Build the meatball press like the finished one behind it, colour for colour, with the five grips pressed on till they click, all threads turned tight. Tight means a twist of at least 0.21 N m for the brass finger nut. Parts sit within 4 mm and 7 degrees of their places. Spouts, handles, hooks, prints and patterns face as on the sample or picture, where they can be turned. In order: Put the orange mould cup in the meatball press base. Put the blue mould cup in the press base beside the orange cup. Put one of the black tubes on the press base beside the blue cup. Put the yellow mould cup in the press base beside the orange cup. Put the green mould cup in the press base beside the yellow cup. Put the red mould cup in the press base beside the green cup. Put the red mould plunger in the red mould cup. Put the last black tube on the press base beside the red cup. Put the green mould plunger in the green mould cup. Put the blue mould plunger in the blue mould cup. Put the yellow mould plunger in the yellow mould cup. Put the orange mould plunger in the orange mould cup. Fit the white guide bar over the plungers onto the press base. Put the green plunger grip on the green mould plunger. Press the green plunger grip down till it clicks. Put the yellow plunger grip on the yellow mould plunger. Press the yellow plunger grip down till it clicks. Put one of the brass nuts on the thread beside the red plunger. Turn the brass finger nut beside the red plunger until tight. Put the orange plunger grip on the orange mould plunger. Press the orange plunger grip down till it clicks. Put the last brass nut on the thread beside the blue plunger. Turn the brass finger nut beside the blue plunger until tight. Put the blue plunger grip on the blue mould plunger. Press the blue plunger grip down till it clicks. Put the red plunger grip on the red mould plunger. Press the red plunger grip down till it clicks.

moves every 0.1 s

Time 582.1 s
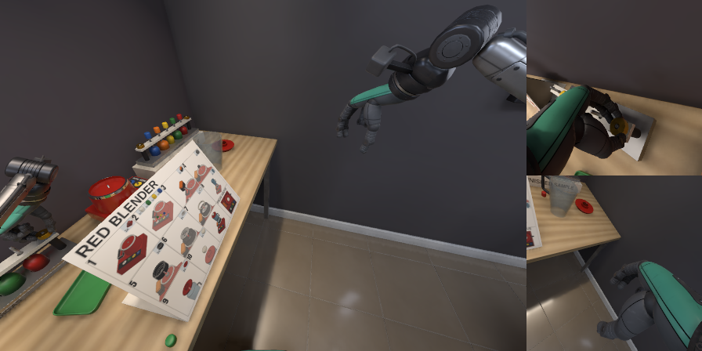C539 R561551344500600500474500597063t515507625i524585625m506585625r490540566l478539559e622539266 L342616321500600500584500554023t515472624i524435625m506435625r490460562l479461556e392574252 E500536

L499499499500535500500r500500497l501499498
L499499500500536500500
L499499500500534500500m500506498r500499497l500499498
L499499500500531500500
L499499500500528500500
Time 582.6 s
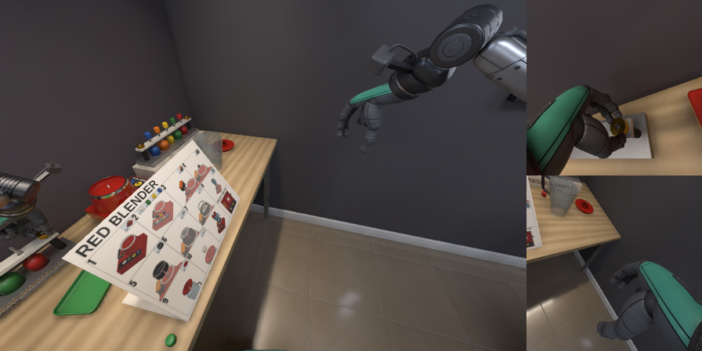C539 R561551344500600500474500597063t515507625i524585625m506585625r490540566l478539559e622539266 L342616321500600500600500496022t515473624i524435625m506436625r491459558l479459552e384569235 E500536

L499499500501526501500r499499499l500499499
L499499499501526501500
L499499499500527500500
L498499499500529500500r500499499l500500499
L499500500500529500500e500498483
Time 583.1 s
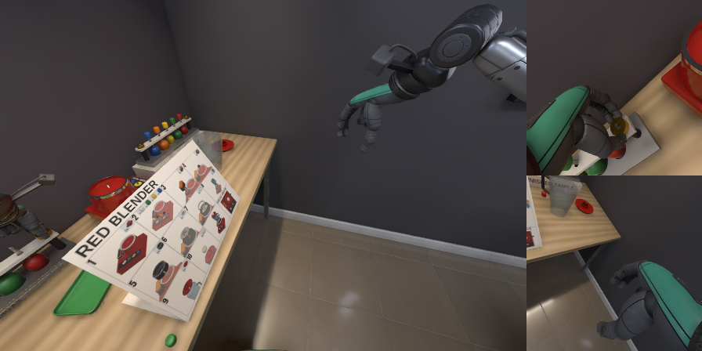C539 R561551344500600500474500597063t515507625i524585625m506585625r490540566l478539559e622539266 L342616320500600499590500456022t516473624i524435625m506436625r490458557l478458552e382567225 E500536

L499500499501529501500
L499499499501530500500
L499500499500531500500
L499500500500531500500
L499499500500530500500
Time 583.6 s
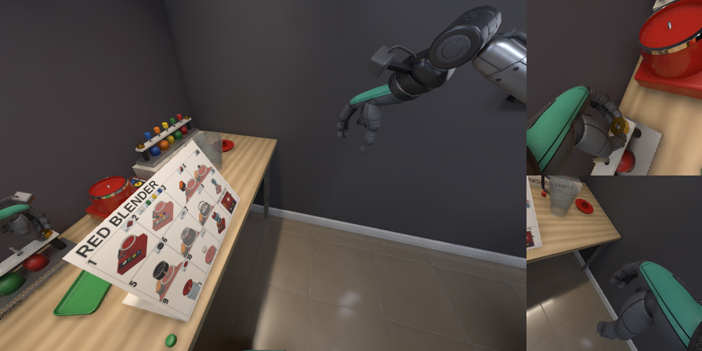C539 R561552344500600500474500597063t515507625i524585625m506585625r490540566l478539559e622539266 L342616321500600500552500414022t516472624i524434625m506436625r490457556l478458551e383566220 E500536

L499499500501530500500
L499499500501529500500
L500500500501529500500
L500500500500528500500
L500500500500524500500
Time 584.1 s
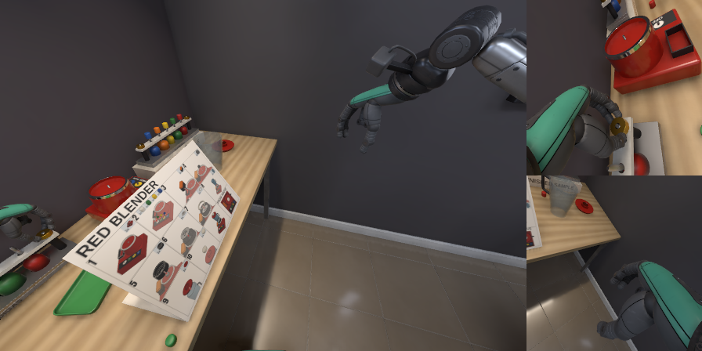C539 R561551344500600500474500597063t515507625i524585625m506585625r490540566l478539559e622539266 L342616321500600500505500400022t516472624i524434625m506436625r490457556l478458551e382565224 E500536

L500501500500518500500t499489497i499507498m500504499
Lt500497500i500502500m500501500
L500501499500502500500t500501500i500499500m500499500
L500500499500493500500t500501500i500498500m500499500
L500499499500486499500t500502500i500498500m500498500e499498489
